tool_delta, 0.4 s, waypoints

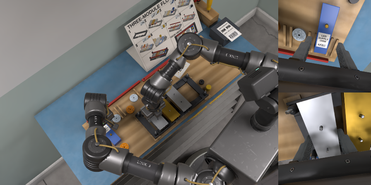R -48 1429 559, 0 100 0, 78 0 63, 56. L -280 1386 494, 0 100 0, -74 0 -67, 57. Base. Camera 1499, -8 90 43, 100 9 0

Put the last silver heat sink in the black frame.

R500500511501500500490 L500500500501500501500 B500500500
